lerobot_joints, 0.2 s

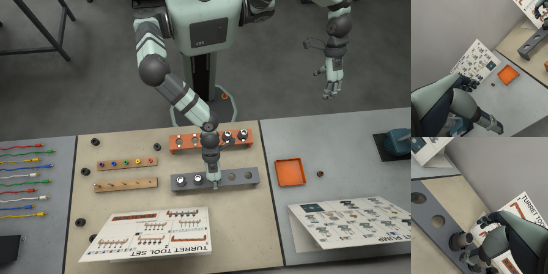R joints 115 4 39 79 41 4 -5, 628 -88 158, -1 0 -100, 99 -11 -1, 66, tips 12 0 105, 20 78 106, 5 78 106, -8 34 55. L joints 156 -14 -59 124 -56 -11 -15, 430 346 354, 0 0 -100, -100 0 0, 81, tips 13 10 103, 18 -89 104, 3 -89 105, -11 -90 102. Torso joints 759. Base. Camera 785 -162 1087, -33 7 -94, 23 97 0
{"right_j1.pos": 114.8, "right_j2.pos": 3.9, "right_j3.pos": 38.8, "right_j4.pos": 79.4, "right_j5.pos": 40.7, "right_j6.pos": 4.1, "right_j7.pos": -5.3, "right_grip.pos": 81, "right_thumb_x.pos": 12.2, "right_thumb_y.pos": 0.1, "right_thumb_z.pos": 104.6, "right_index_x.pos": 20.3, "right_index_y.pos": 78.4, "right_index_z.pos": 105.6, "right_middle_x.pos": 5.5, "right_middle_y.pos": 78.1, "right_middle_z.pos": 105.6, "right_ring_x.pos": -8.3, "right_ring_y.pos": 34.0, "right_ring_z.pos": 55.5, "left_j1.pos": 155.7, "left_j2.pos": -14.4, "left_j3.pos": -59.1, "left_j4.pos": 123.9, "left_j5.pos": -56.1, "left_j6.pos": -11.0, "left_j7.pos": -15.1, "left_grip.pos": 100, "left_thumb_x.pos": 12.6, "left_thumb_y.pos": 10.3, "left_thumb_z.pos": 103.3, "left_index_x.pos": 17.7, "left_index_y.pos": -89.0, "left_index_z.pos": 104.3, "left_middle_x.pos": 3.4, "left_middle_y.pos": -89.5, "left_middle_z.pos": 105.3, "left_ring_x.pos": -10.5, "left_ring_y.pos": -90.1, "left_ring_z.pos": 102.1, "t1.pos": 759.4, "forward.pos": 0.0, "left.pos": 0.0, "turn_left.pos": 0.0}

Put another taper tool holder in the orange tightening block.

{"right_j1.pos": 114.4, "right_j2.pos": 3.8, "right_j3.pos": 38.5, "right_j4.pos": 79.1, "right_j5.pos": 40.3, "right_j6.pos": 4.5, "right_j7.pos": -5.6, "right_grip.pos": 81, "right_thumb_x.pos": 12.3, "right_thumb_y.pos": 0.2, "right_thumb_z.pos": 104.6, "right_index_x.pos": 20.3, "right_index_y.pos": 78.4, "right_index_z.pos": 105.6, "right_middle_x.pos": 5.4, "right_middle_y.pos": 77.6, "right_middle_z.pos": 105.5, "right_ring_x.pos": -8.3, "right_ring_y.pos": 34.0, "right_ring_z.pos": 55.6, "left_j1.pos": 155.7, "left_j2.pos": -14.4, "left_j3.pos": -59.1, "left_j4.pos": 123.9, "left_j5.pos": -56.1, "left_j6.pos": -11.0, "left_j7.pos": -15.2, "left_grip.pos": 100, "left_thumb_x.pos": 12.6, "left_thumb_y.pos": 10.3, "left_thumb_z.pos": 103.3, "left_index_x.pos": 17.7, "left_index_y.pos": -89.0, "left_index_z.pos": 104.3, "left_middle_x.pos": 3.4, "left_middle_y.pos": -89.5, "left_middle_z.pos": 105.3, "left_ring_x.pos": -10.5, "left_ring_y.pos": -90.1, "left_ring_z.pos": 102.1, "t1.pos": 759.4, "forward.pos": 0.0, "left.pos": -0.2, "turn_left.pos": 0.0}
